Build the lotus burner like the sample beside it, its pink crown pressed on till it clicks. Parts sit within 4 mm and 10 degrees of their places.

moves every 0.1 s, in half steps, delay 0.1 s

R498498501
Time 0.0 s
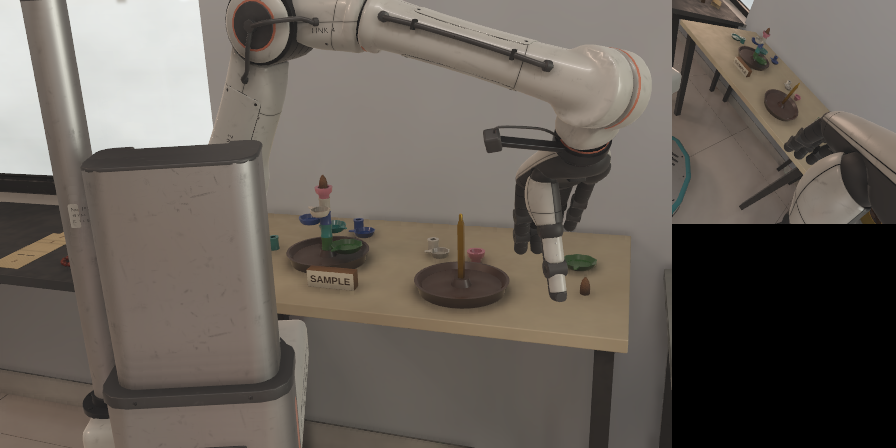C519 R567596487500600500500500600136t521485675i530648677m506649678r482650673l460647646e482513500

Ri499500500m500498500
Ri497500500m500473498r500485502l500497502
Ri494500500m501437479r501441491l502469509
Ri493500499m502424446r502417458l509424494
Rm503447440r503432425l510415454
Rm502479459r502471436l506448436
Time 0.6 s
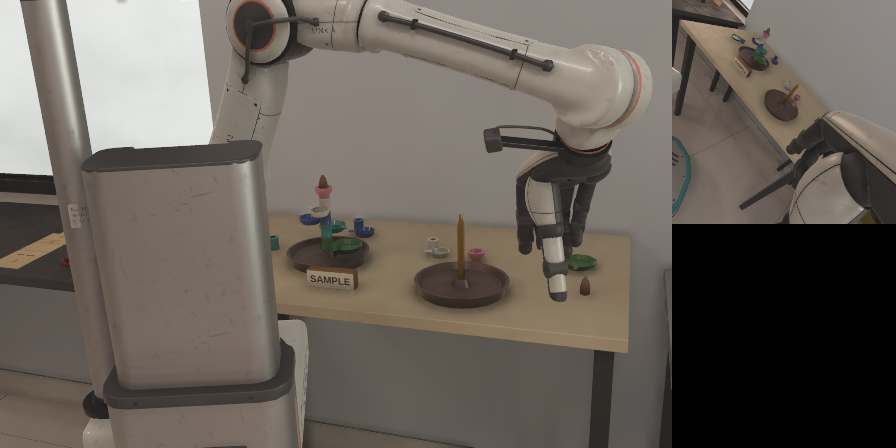C519 R567596486500600500500500600103t521484675i523645677m507571638r484571644l467585649e483513500

Rm501496485r501495468l501487452
R497500504m500499492r501500493l500502483
Ri500501500m500500494r501500497l501502492
R502500514500502500500t500506501i500496500m500500495r500501498
R506502530501506502500t500511501i500490500
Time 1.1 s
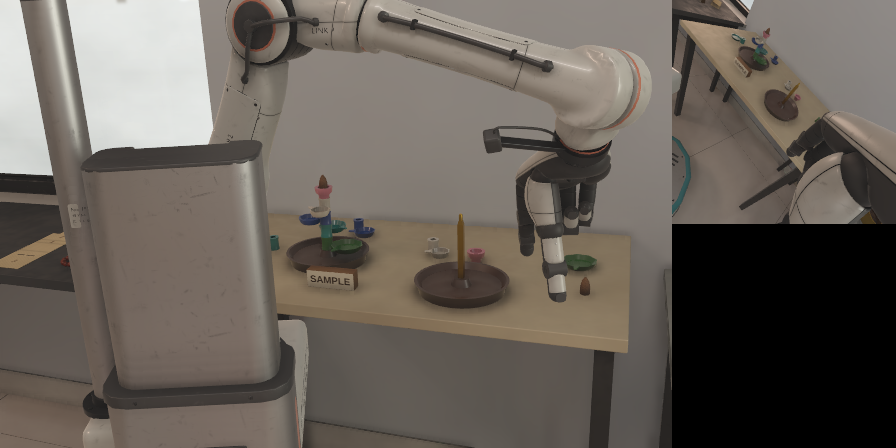C519 R567596487500600500501500600097t521485675i522643678m509562607r486557594l470555586e483513500

R513508554502510504500t500514501i500488500
R521514576502512504500t500513500i500489500
R527516589502514504500t500512500i500488500
R530520599504516503500t500512500i500489500
R531522601504518503500t500513500i500489500
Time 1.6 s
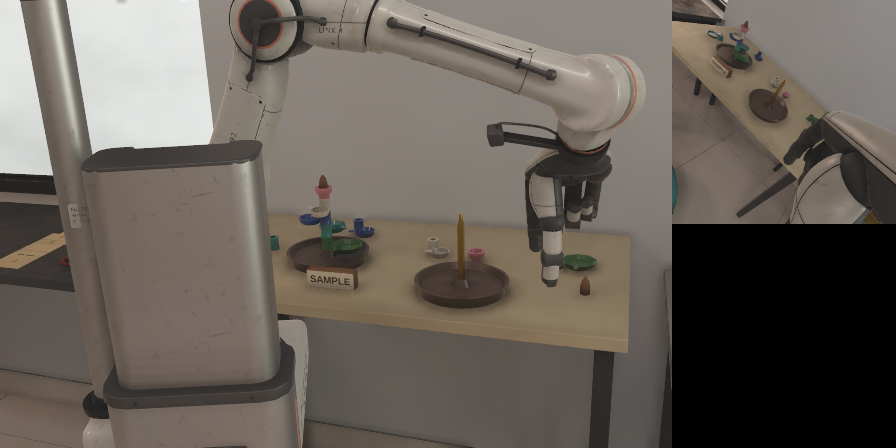C519 R573600505495600501511499599066t522505677i522623678m509562606r486557594l470555585e483513504

R530524599504518503500t500512500i500489500
R530524599505516502500t500510500i500488500
R530526599505516502500t500510500i500488500
R530528599505518502500t500510500i500489500
R530528599505518502500t500510500i500495500
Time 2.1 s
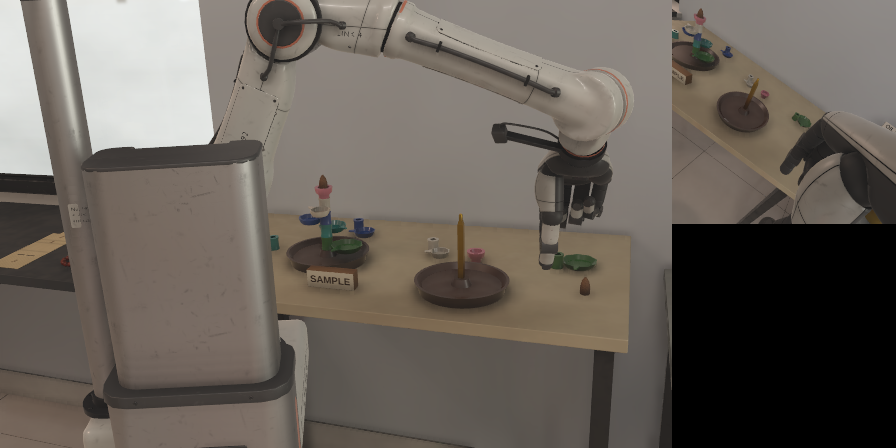C519 R582607532490599505527498596039t522523677i522605678m509562605r486557594l470555585e487514509

R529528597505516502500t500498500
R530528599505516502500t500507499i500489498m500500498r500500498l500500498
R529530597503516501500t500502500i499498500m500501500r500500501l501500500
R529530597503518501500t500505500m500500501r500500501l500500501
R531530596505518502500t500504500i500498500m500500501r500500501l500500501
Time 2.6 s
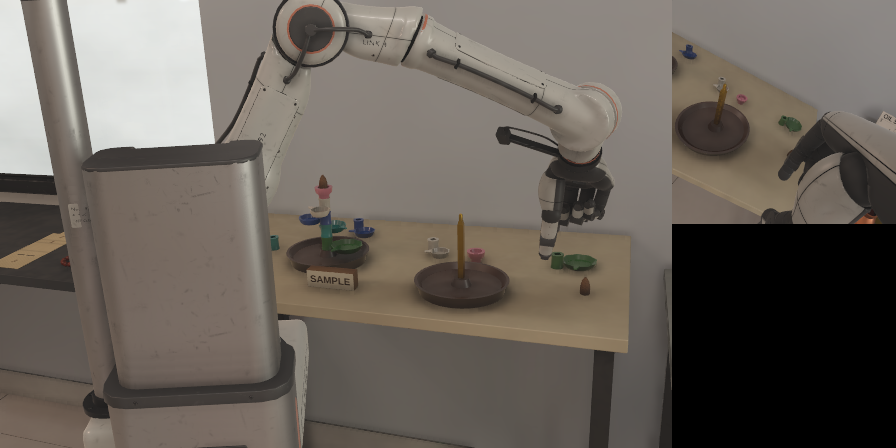C519 R590616558486599509541498591027t522531676i522597678m509562604r486557593l470555584e494516516

R531530596505518502500t501515497i502484496m500500496r500501496l500501497
R529532597505516502500t500501500i500501500m500500501r500501500l501500500
R530532599505518502500i499507501m500500502r500500501
R530532594504518500500
R531532596504518500500
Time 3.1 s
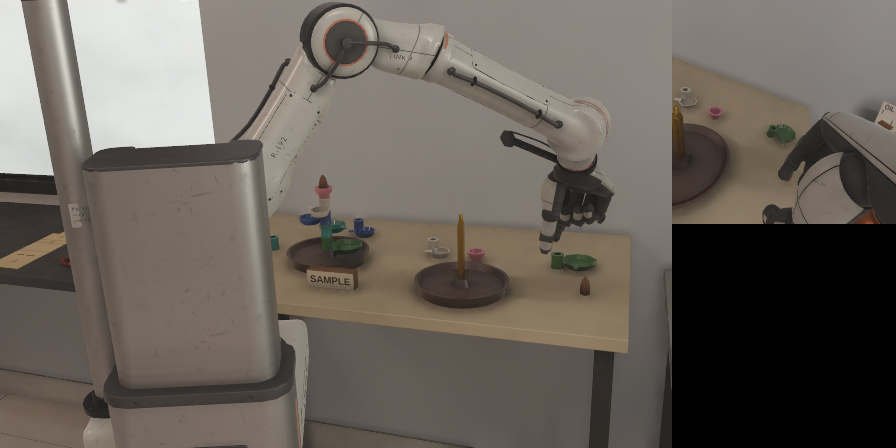C519 R599624585483597514555497583023t522535676i522598678m509562606r486557594l470555585e503522525

R531532596505518502500
R529534597506520504500
R530532594505520502500
R530532594505520502500
R532532598506522504500
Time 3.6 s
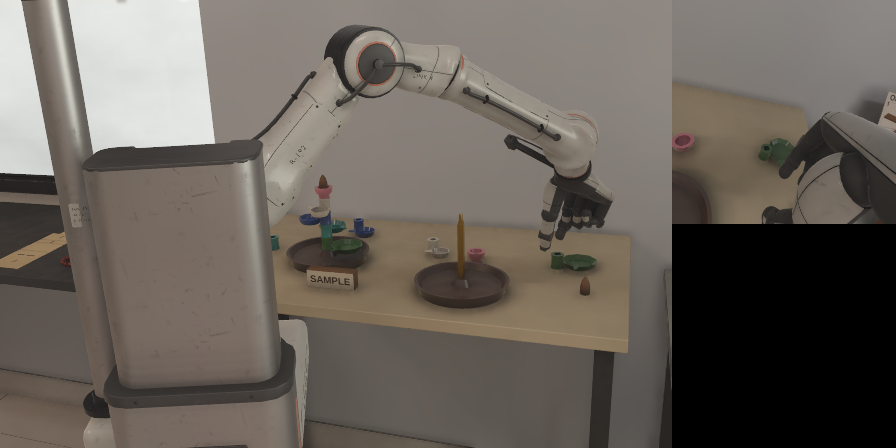C519 R607634611481596520568498573025t522534676i522599678m509562606r486557594l470555585e511531536

R531534596506522504500
R528530591505522502500
R526526581505522502500
R519520562505520502500
R514514542503514501500
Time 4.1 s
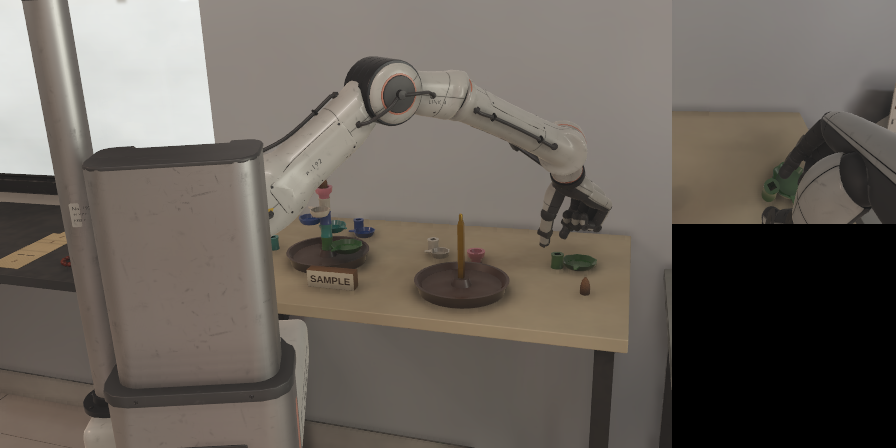C519 R615642636480594528581500558025t522534676i522599678m509562606r486557594l470555585e519545549

R509504522502508499500
hold
hold
hold
hold
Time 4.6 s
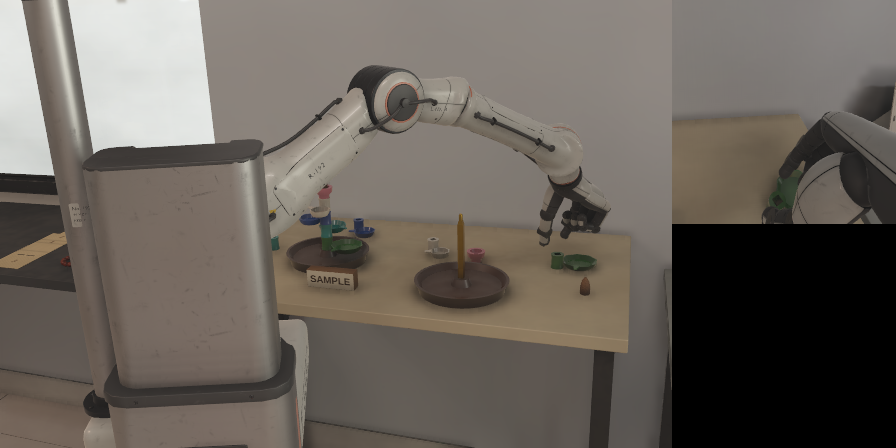C519 R617644640481594530584500554025t522534676i522599678m509562606r486557594l470555585e520549552

hold
hold
R496496497
hold
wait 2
R501510497
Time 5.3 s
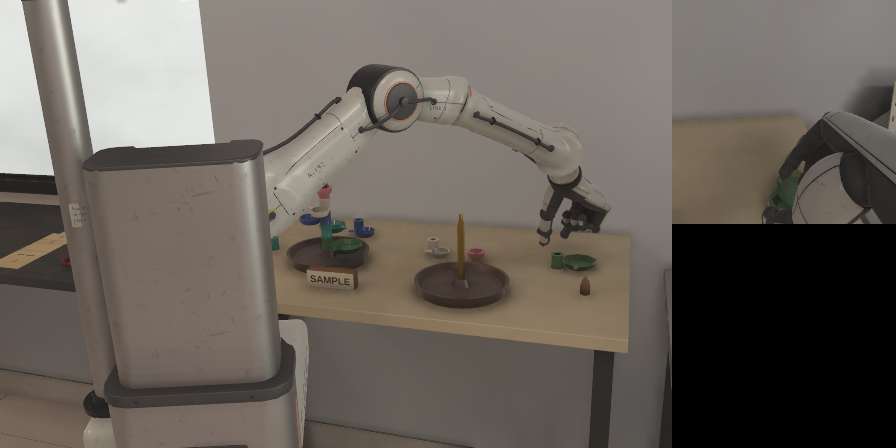C519 R617643640481594530584500554025t522534676i522599678m509562606r486557594l470555585e519548552

R504522498
R505534497503500501500
R505536497
R501530497
R499518498
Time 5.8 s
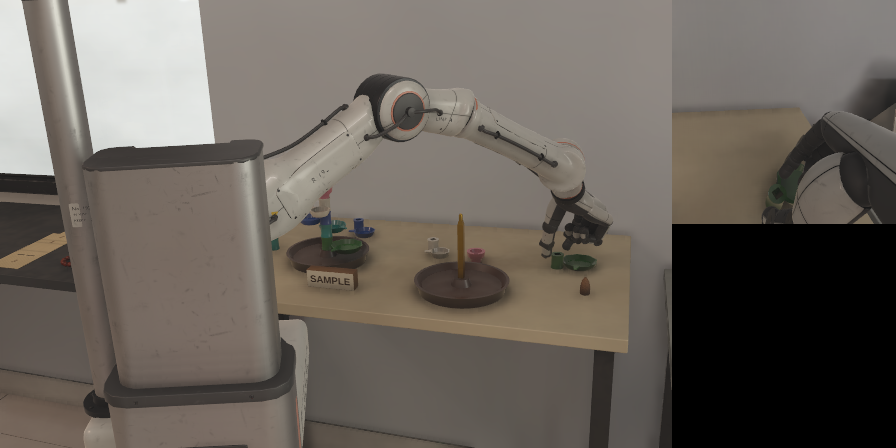C519 R618651640480593530584500554025t522534676i522599678m509562606r486557594l470555585e522553553

R497508499
hold
R497498499
hold
Rt500503500i500498500
Rt500505500i500496500
